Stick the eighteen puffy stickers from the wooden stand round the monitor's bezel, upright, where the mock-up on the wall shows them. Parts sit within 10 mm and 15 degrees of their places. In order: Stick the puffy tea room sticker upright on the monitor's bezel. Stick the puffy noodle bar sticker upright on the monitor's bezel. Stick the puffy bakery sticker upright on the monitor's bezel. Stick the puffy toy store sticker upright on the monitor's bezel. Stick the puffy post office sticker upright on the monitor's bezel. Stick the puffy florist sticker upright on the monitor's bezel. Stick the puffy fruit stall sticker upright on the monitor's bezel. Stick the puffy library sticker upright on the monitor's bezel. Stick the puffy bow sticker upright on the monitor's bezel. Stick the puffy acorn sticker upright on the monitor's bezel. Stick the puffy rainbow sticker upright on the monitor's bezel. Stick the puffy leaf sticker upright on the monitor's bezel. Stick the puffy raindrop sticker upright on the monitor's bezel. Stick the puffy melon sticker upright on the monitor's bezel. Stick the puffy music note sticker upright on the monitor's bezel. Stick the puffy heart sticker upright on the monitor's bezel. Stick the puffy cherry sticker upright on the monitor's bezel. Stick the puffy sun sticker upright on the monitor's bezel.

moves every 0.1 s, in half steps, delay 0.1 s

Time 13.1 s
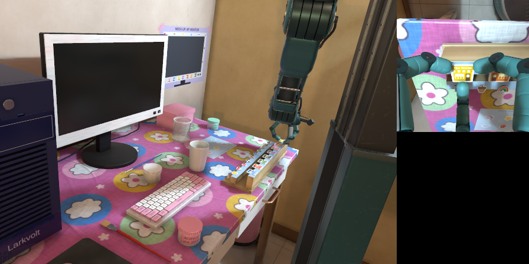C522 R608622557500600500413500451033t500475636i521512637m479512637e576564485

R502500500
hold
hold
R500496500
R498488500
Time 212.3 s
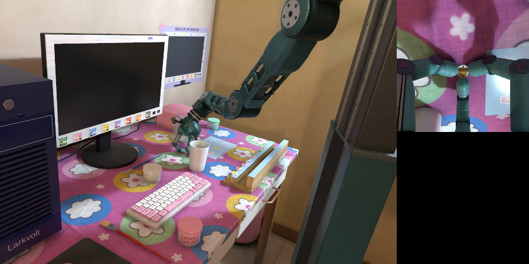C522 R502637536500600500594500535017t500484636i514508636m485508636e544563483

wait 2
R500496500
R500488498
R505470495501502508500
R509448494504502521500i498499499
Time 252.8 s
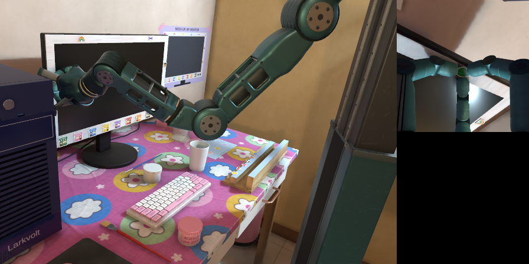C522 R403551451415498552501400499015t500484637i514508637m487508636e512562430

hold
R505500497t500496501i502501500m497501500
R511500494500502502500
R530502489493506503500t500498500i502501500
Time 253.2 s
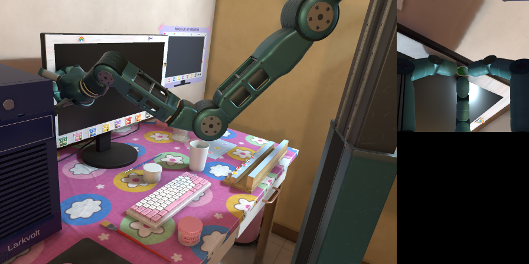C522 R404551451415498553502400499020t500480638i515509637m485509636e513562429

R553506488485512505500t500501499
R575514500476520510500
R590520519467526512500
R594528542463530511500
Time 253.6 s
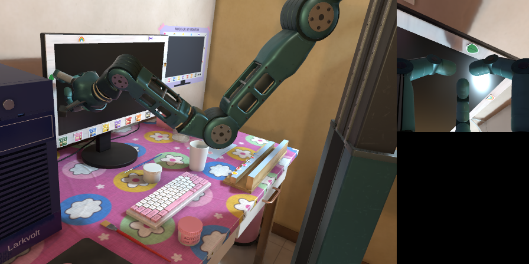C522 R420554451423503564509402516021t500481637i516509637m484509636e522568429

R591534558463532511500
R588536565466532510500
R587536567466534510500
R587536567466534510500
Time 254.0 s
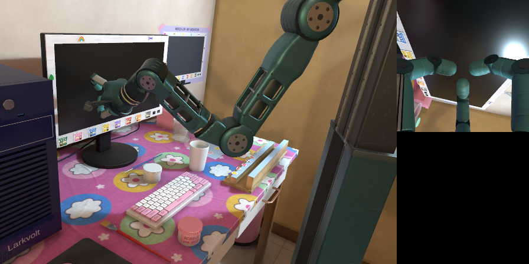C522 R440562465439517578523410538021t500481637i516509637m484509636e533574433

R587536567468534510500
R588536565468536510500
R588536565468536510500
R590536565470536511500
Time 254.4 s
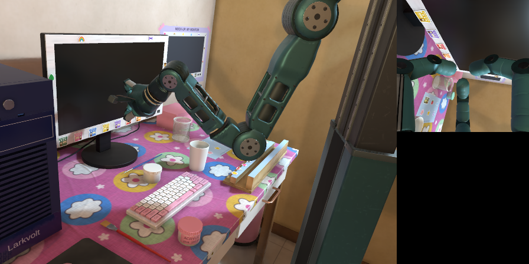C522 R460571480459534585542424550021t500481637i516509637m484509636e544577438

R590534564470536511500
R590534562470538511500
R591534560470538511500
R591534558470540511500
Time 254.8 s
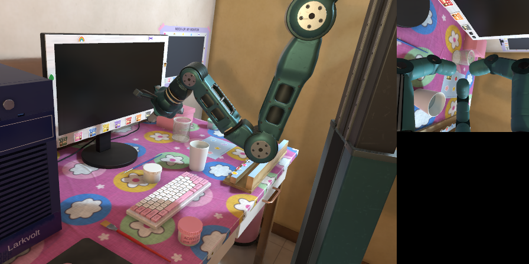C522 R480579493479551583562441552021t500481637i516509637m484509636e554579440

R593534556470540511500
R594536554472540509500
R594536554472542509500
R594536550473542511500
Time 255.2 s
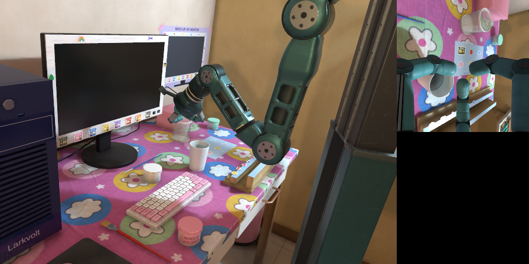C522 R501587505498568573580457542021t500481637i516509637m484509636e560579439

R597536549473542511500
R597536547473542511500
R599536545473544511500
R600536541475544514500
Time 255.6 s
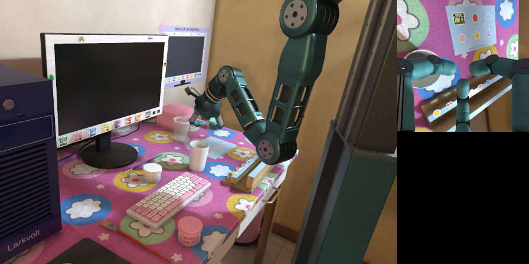C522 R523596514512582556594472521021t500481637i516509637m484509636e562579439

R600536541475544514500
R603538539475544514500
R601538537477544514500
R601538537477544516500
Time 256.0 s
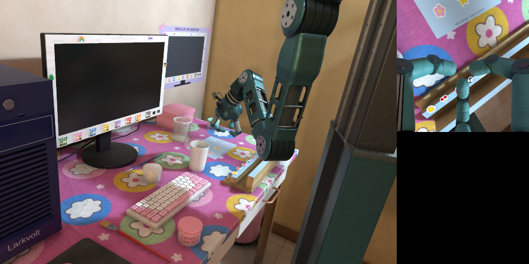C522 R545604522517593534599485492021t500481637i516509637m484509636e563579443

R601540535476542518500
R596542532478542518500
R585546526478540518500
R566550518481532517500
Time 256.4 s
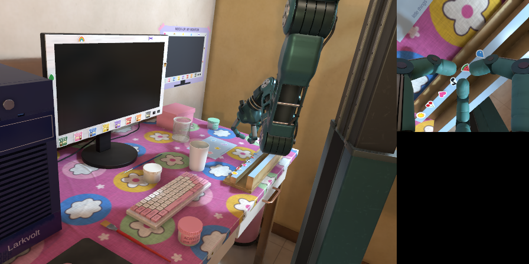C522 R566614528509599512593496464021t500481637i516509637m484509636e566578453

R544554512483526515500
R525550509488520512500
R513540505490514508500
R504522501495508505500
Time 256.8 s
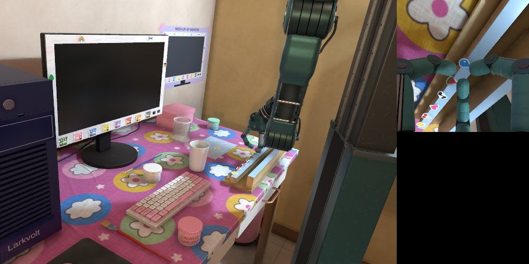C522 R572625530500600501587500450021t500481637i516509637m484509636e570577458

hold
hold
hold
R502508500
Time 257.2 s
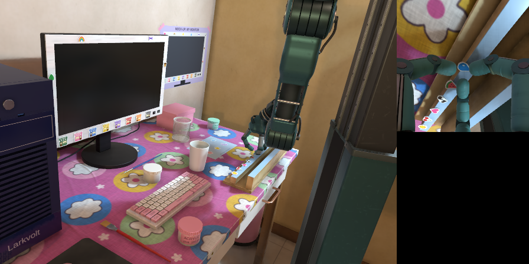C522 R572626530500600500586500449021t500481637i516509637m484509636e570577458

R502516500
R502516500
R500510500
R500504500
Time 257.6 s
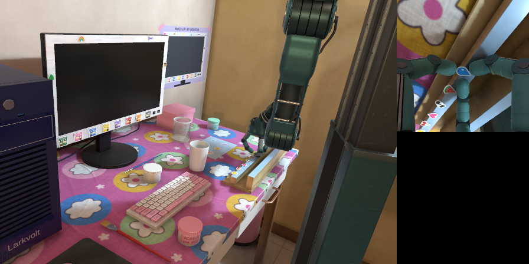C522 R573628530500600500586500449021t500481637i516509636m484509636e570577458

hold
hold
R500496500
R500494500
hold
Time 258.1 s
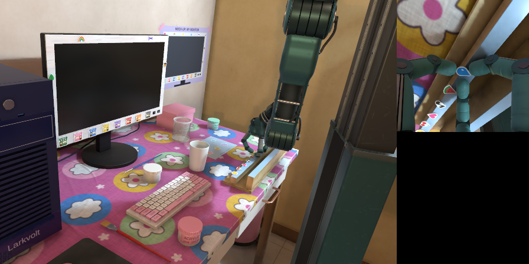C522 R573628530500600500586500449021t500481637i516509636m484509636e570577458

R500502500
hold
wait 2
R500498500
R500496500
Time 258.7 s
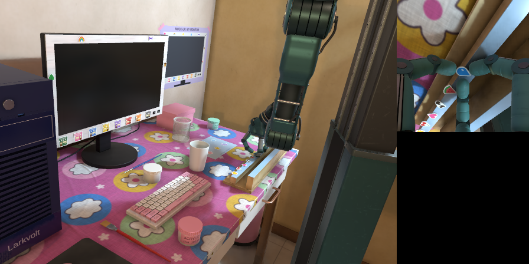C522 R573628530500600500586500449021t500481637i516509636m484509636e570577458

R500498500
R500502500
hold
hold
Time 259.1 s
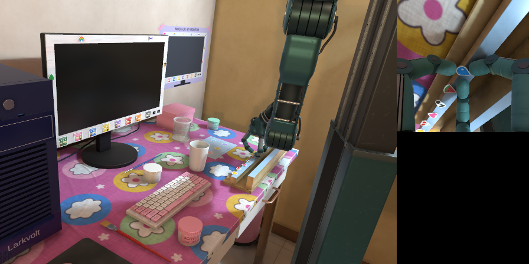C522 R573628530500600500586500449021t500481637i516509636m484509636e570577458

hold
hold
R500498500
R500500500
R500502500
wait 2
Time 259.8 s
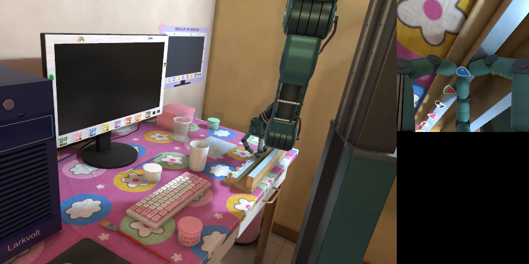C522 R573628530500600500586500449021t500481637i516509636m484509636e570577458

hold
Rt500505500i496498500m504498500
hold
Rt500505500i496497500m504498500
Rt500505500i496497500m504498500
Rt500500499i496497500m504498500
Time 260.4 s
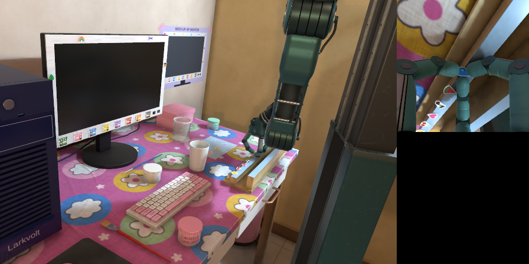C522 R573628530500600500586500449012t500486637i512507637m488507636e570577458

Rt500499499i498499500m501500500
R500502500t500503497i497498497m503498497
hold
hold
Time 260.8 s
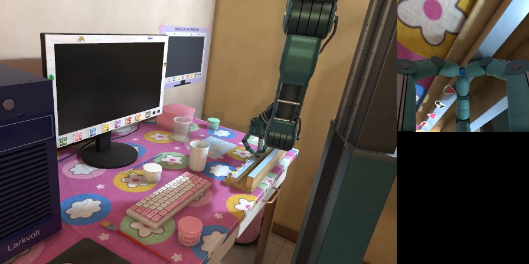C522 R573628530500600500586500449011t500486637i511506637m488507637e570577458

Rt500503499
hold
hold
R502500498
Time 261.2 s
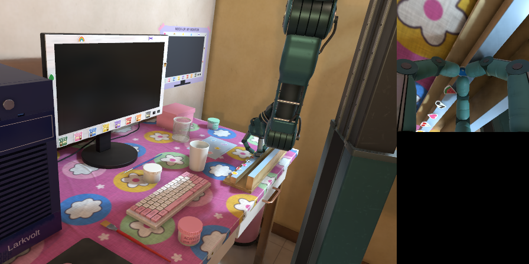C522 R573628530500600500586500449011t500486637i511507637m488507637e570577458

R505500497
hold
hold
hold
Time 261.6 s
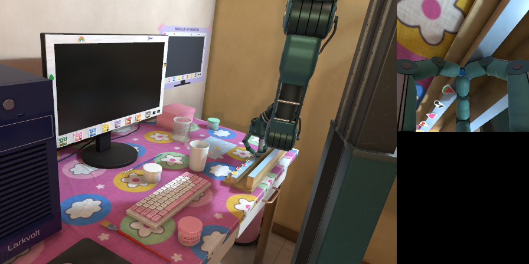C522 R573628530500600500586500449011t500486637i511507637m488507637e570577457

Rt500501499i498499499m501499499
Rt500501500i499500500m501500500
Rt500499500i501501500m499501500
Rt500498500i502501500m498501500
hold
